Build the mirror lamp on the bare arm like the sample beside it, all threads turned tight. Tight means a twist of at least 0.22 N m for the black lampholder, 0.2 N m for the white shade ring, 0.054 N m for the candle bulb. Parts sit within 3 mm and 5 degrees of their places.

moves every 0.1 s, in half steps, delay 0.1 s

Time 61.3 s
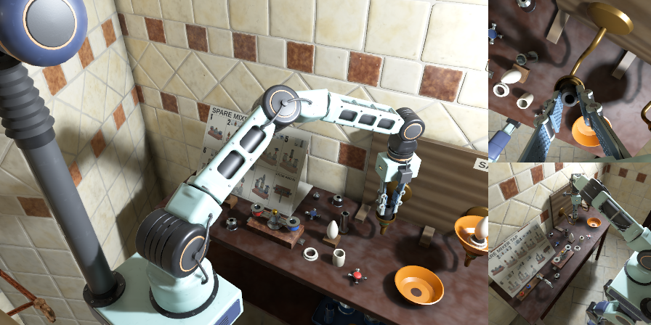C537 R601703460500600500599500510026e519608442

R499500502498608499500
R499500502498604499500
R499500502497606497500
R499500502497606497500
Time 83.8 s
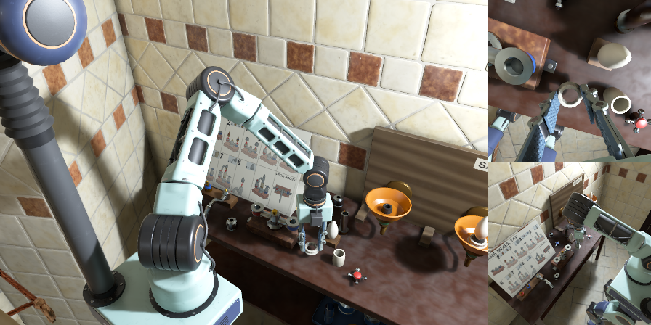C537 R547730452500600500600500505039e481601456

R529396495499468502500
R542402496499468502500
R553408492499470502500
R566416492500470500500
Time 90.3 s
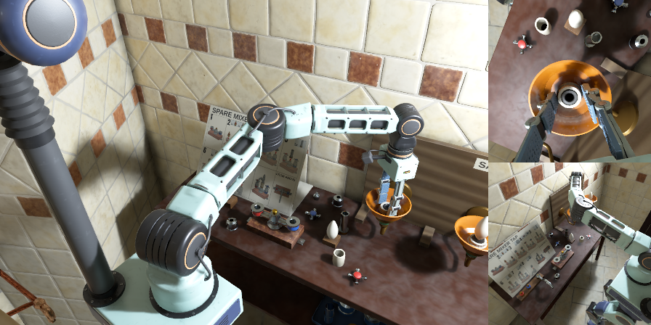C537 R601700460500600500477500597049e513627453

R500498500500476500500
R500498500500434500500
R502498501500404500500
R503498500500394500500
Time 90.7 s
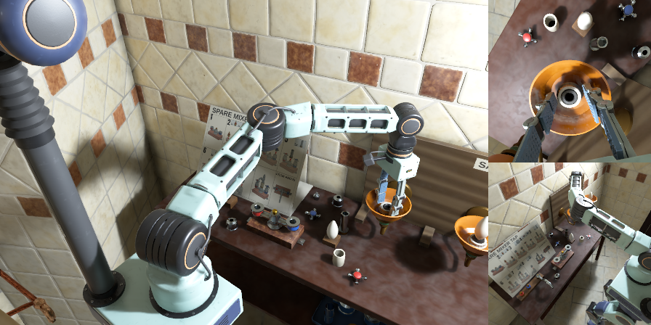C537 R601700460500600500455500589049e513626453

R501498498500394500500
R501500498500396503500e504496495
R501500498500392503500
R501502498500394500500
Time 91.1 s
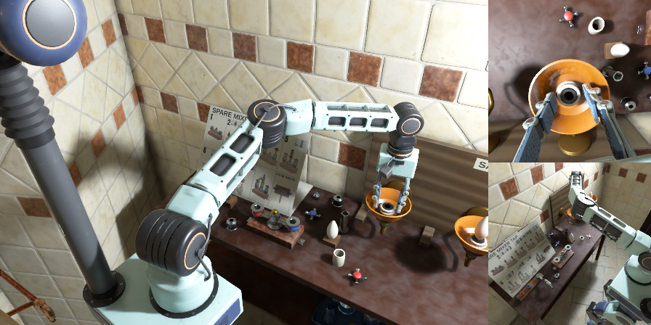C537 R601700460500600500402500520049e514623451

R500500500500394500500
R499500502500394500500
R502500501502396501500
R500500500500396503500
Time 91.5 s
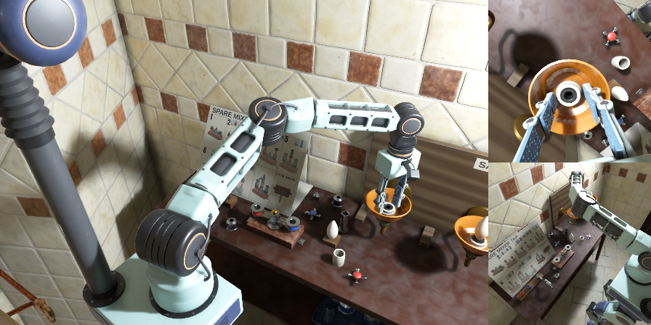C537 R601700460500600500418500442049e514620450

R500500500499394502500e503494497
R500500503500392500500
R500500503502392501500
R500500500502394501500
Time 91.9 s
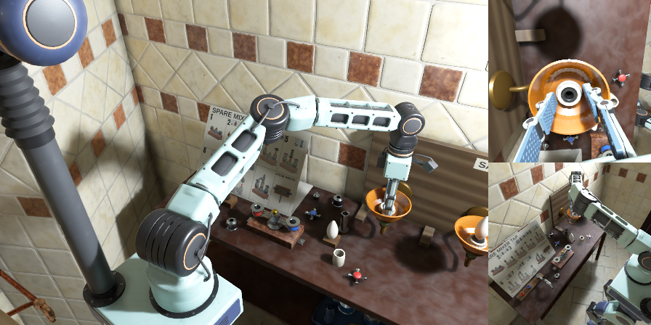C537 R601700460500600500486500401049e515618449

R500500500502394501500
R500500500500396500500
R500500500500396500500
R500500500500394500500e504490495
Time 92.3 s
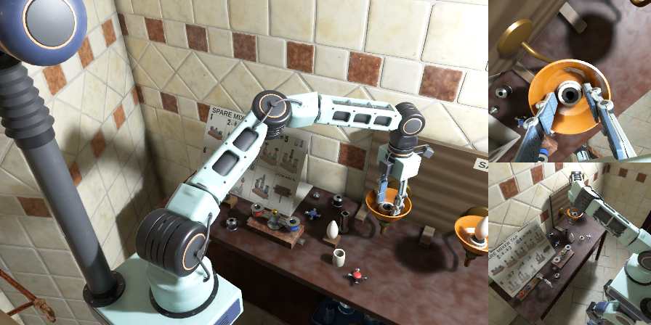C537 R601700460500600500561500421049e516614448

R500500500502392501500
R498500499500394503500
R500500500500396500500
R500500500500394500500
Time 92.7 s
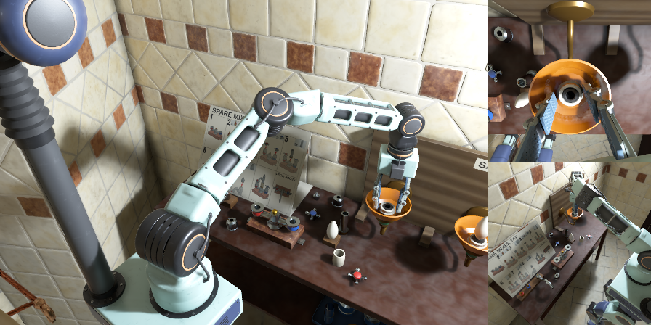C537 R601700460500600500598500480049e516612446

R498500499500396503500
R501500498502394501500
R501500498500394500500
R500500500500394500500
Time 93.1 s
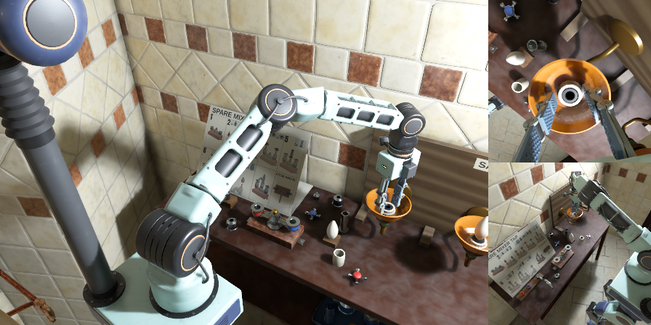C537 R601700460500600500576500565049e518607443

R500502500500394503500
R500504500499392502500e508492491
R502502501500420500500
R499500502500462500500
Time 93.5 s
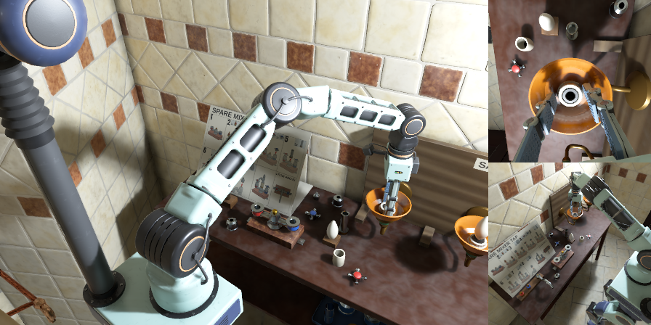C537 R601701460500600500515500599049e519606441

R501500498500490500500
hold
hold
R498500499500502500482
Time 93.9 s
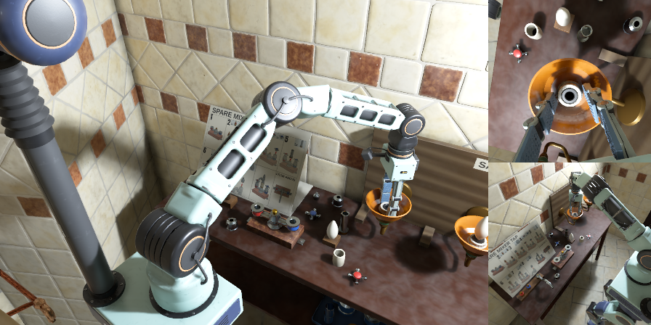C537 R601700460500600500497500600049e520605440

hold
R500500500
hold
hold
